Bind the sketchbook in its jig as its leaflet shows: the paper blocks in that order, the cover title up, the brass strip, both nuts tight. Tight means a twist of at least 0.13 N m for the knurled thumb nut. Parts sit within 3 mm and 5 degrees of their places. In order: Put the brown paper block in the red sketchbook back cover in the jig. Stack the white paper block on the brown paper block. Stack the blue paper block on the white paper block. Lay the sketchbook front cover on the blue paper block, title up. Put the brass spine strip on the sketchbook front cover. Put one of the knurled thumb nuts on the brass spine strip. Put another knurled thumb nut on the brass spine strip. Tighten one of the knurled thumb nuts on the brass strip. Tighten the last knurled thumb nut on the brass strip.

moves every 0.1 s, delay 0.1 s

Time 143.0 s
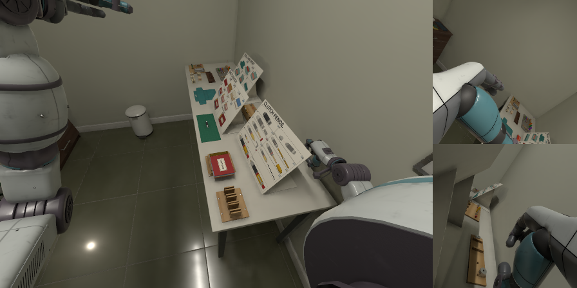C545 R613657385501588547498453588018t524531634i525585635m509554592e613642224 L429513388558530576580495440119t521514652i530370654m506370654e391600288 E478546

R507530504491501500500
R506527504491502499500
R505520503493501499500
R502513502495501500500
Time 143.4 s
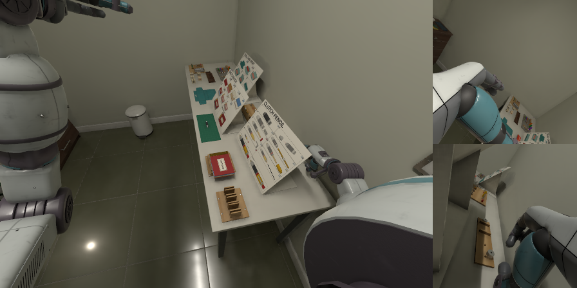C545 R616669387503593536499464593018t524531634i525585635m509554592e614642229 L429513388558531576580495440119t521514652i530370654m506370654e391600288 E478546

R501508500
R500503500
hold
hold
R499501504498500500500
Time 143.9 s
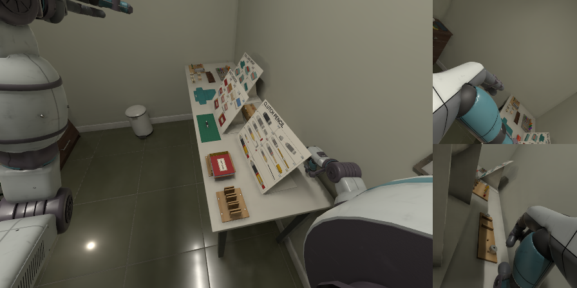C545 R616672387503594533500467594018t524531634i525585635m509554592e615642231 L429513388558530576580495440119t521514652i530370654m506370654e391600288 E478546

R498503510495500500500
R497504517492501500500e501503529
R496505521490501501500
R495506523489502501500
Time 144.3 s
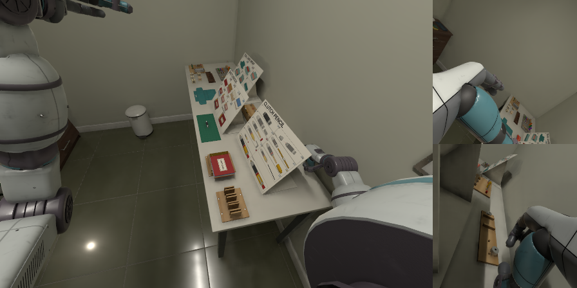C545 R616673391503597526501474597018t524531634i525585635m509554592e615642237 L429513387558530576580495440119t521514652i530370654m506370654e391599288 E478546

R496506522489502500500
R497508516490501500500
R498510510492501500500
R498511505494501501500
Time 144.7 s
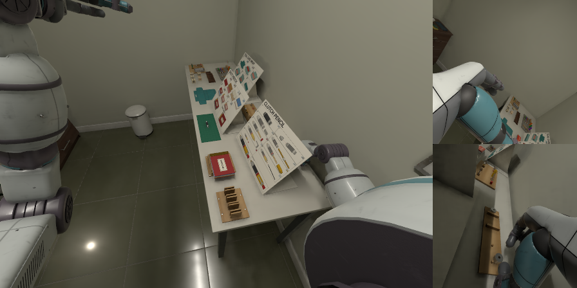C545 R614677397503599511503489599018t524531634i525585635m509554592e617641251 L429513387558531576580495440119t521514652i530370654m506370654e391599288 E478546

R499510503495501500500
R499509502496500500500
R499507502
R500504501499500500500
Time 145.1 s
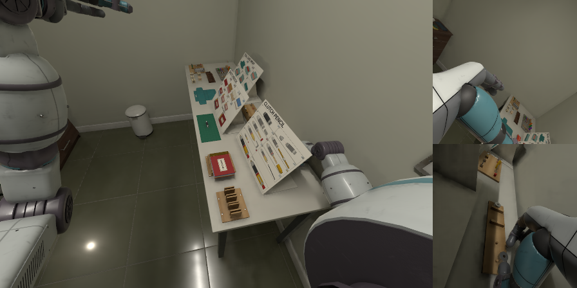C545 R614681399503600505503495600018t524531634i525585635m509554592e617641257 L429513387558530576580495440119t521514652i530370654m506370654e391599288 E478546

hold
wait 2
Rt500503500i500497500
Rt500505500i500495500
hold
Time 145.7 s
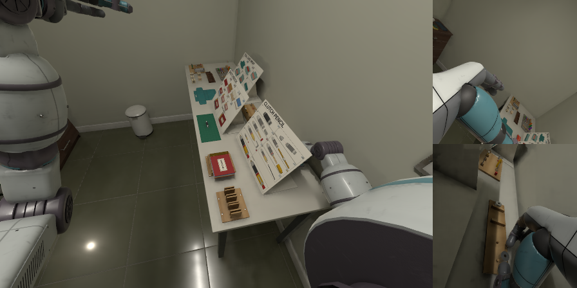C545 R614681399503600504504496600018t524531634i525585635m509554592e617641257 L429513387558530576580495440119t521514652i530370654m506370654e391599288 E478546

Ri501495500
Ri501495500
Rt500502499i501495500
Ri500495500
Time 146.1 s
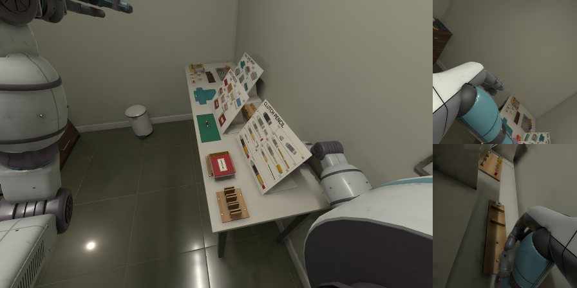C545 R614681399503600504504496600010t524536634i526578635m509554592e617641257 L429513387558530575580495440119t521514652i530370654m506370654e391599288 E478546

Rt500503500i500495500
Rt500503500i500495500
Rt500504500i501495500
Rt500500499i500499500
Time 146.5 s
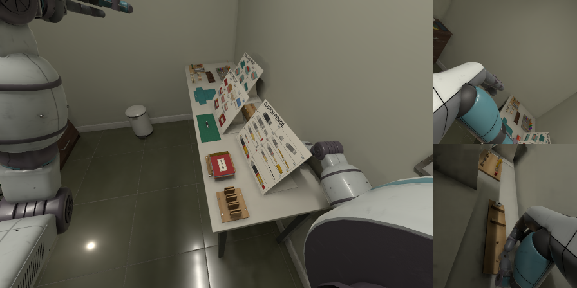C545 R614681399503600504504496600004t524538633i527572636m509554592e617641257 L429513387558530576580495440119t521514652i530370654m506370654e391599288 E478546

Rt500502498i500498498m500500499
Rt501503498i501497497m500500496
Rt501505499i501496498
Ri501495499m500500496
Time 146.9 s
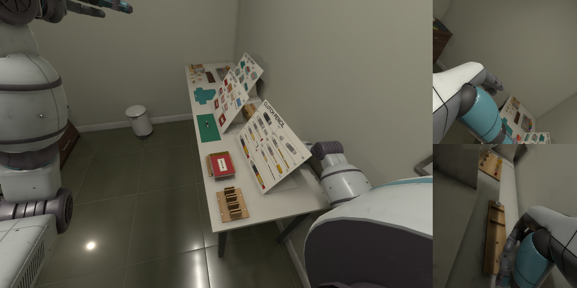C545 R614681399503600504504496600004t524538633i527572635m509554590e617641257 L429513387558530575580495440119t521514652i530370654m506370654e391599288 E478546

Rt501506499m500500496
R500500500i501494498m500500496
R500498500m500500496
R500495500
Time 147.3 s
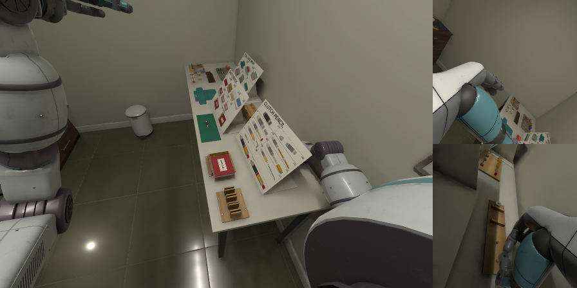C545 R614681399503600504504496600004t524539634i527572636m509554585e617641257 L429513387558530576580495440119t521514652i530370654m506370654e391599288 E478546

R500492500t501506497m500500496
R500492500
R500493500
R500495500m500501498
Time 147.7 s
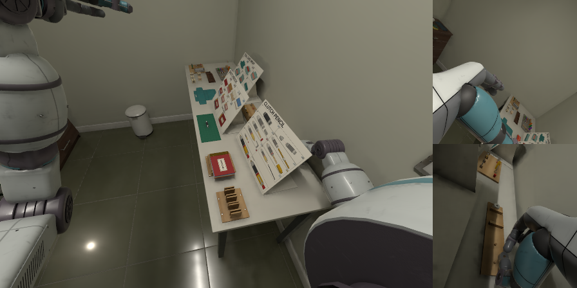C545 R614678399503600504504495600004t524539634i527572636m509554581e617640257 L429513387558530576580495440119t521514652i530370654m506370654e391599288 E478546

hold
hold
hold
R500499496502500500500
R501497492505499500500
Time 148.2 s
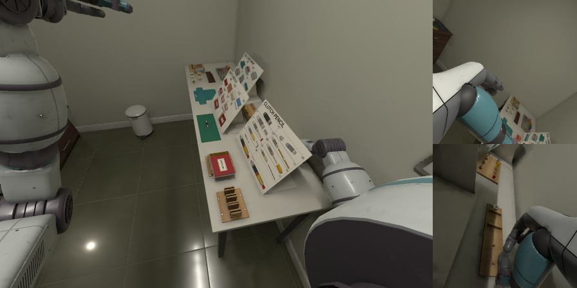C545 R614677399503600504504496600004t524539634i527572636m509555580e618640257 L429513387558530575580495440119t521514652i530370654m506370654e391599288 E478546

R503495485509499500500
R504492480513498500500
R504489476516498499500
R504485476517498499500
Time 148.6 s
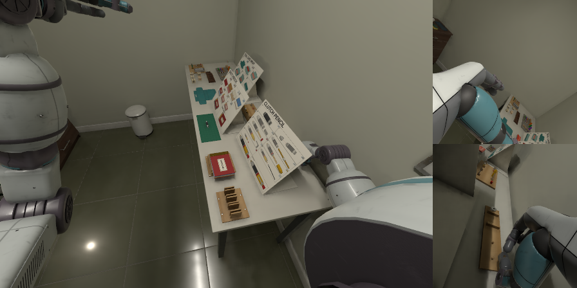C545 R614675394502599515502484599004t524539634i527572636m509555580e617641247 L429513387558530575580495440119t521514652i530370654m506370654e391599288 E478546

R501478479516498500500
R498471483516498500500
R494463489515498500500
R491458493514498500500
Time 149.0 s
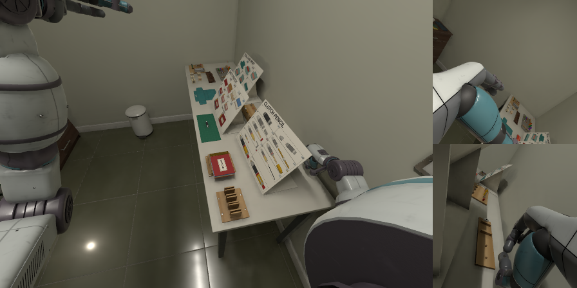C545 R615666387502593537499463593004t524539634i527572636m509555580e614642230 L429513387558530575580495440119t521514652i530370654m506370654e391599288 E478546

R489453497512498500500
R488454499509498500500e497501497
R487453503506498500500
R485454506504499501500
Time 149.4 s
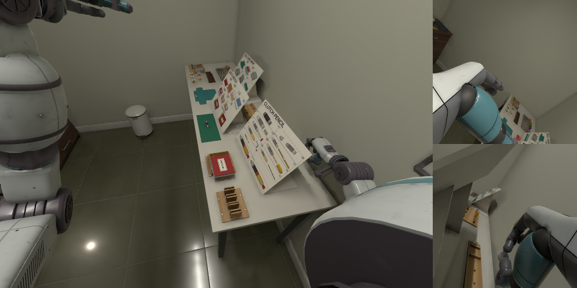C545 R610646385501585553497447585004t524539634i527572636m509555580e613642225 L429513387558530575580495440119t521514652i530370654m506370654e391599288 E478546

R485453508503499501500
R485454508
R484454507498498500500
R481454506495498500500
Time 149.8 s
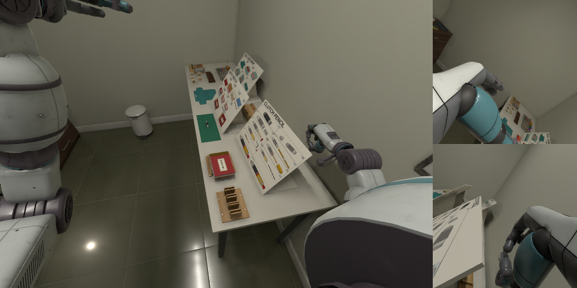C545 R605629388500583556496444583004t524539634i527572636m509555580e614642231 L429513387558530576580495440119t521514652i530370654m506370654e391599288 E478546

R477457506492498500500
R473462505489498500500
R468471504487498500500
R463480502487498500500
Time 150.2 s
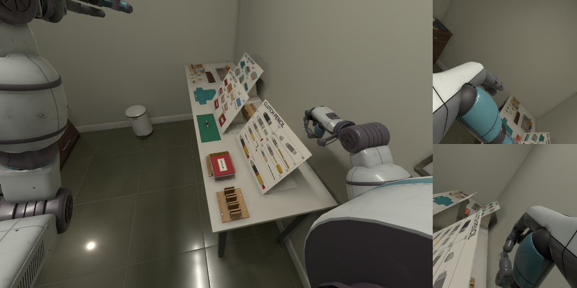C545 R594611389498589545493455589004t524539634i527572636m509555580e624636252 L429513387558530576580495440119t521514652i530370654m506370654e391599288 E478546

R457493502487498500500
R453502501488498500500
R452509502489498500500
R453513504491498500500
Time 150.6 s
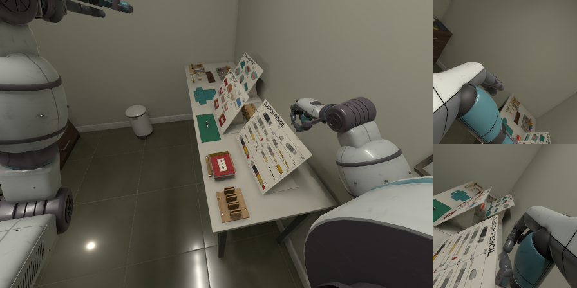C545 R579609389498595531491469595004t524539634i527572636m509555580e626632266 L429513387558531576580495440119t521514652i530370654m506370654e391599288 E478546

R454517506492499500500
R455520506493499500500
R455521506493499500500
R455521506494499500500
